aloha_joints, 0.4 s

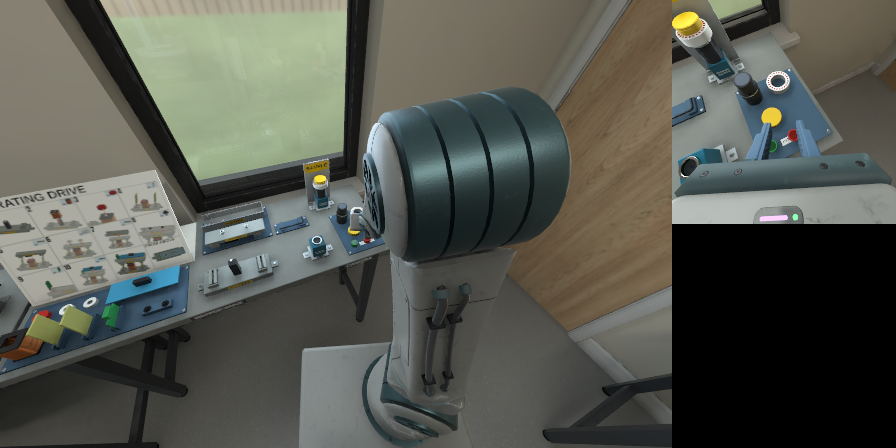R joints -67 10 -65 142 -24 -8 -146, 495 17 902, 65 -5 -76, -7 -100 0, 34. Torso joints 418. Base. Camera 3 146 1430, 69 -5 -73, -7 -100 0
[-1.167, 0.181, -1.139, 2.484, -0.412, -0.141, -2.542, 0.31, 0.418, 0.000, 0.000, 0.000]

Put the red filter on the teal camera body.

[-0.700, 0.239, -0.741, 2.487, -0.712, -0.235, -2.368, 0.31, 0.418, 0.000, 0.000, 0.000]
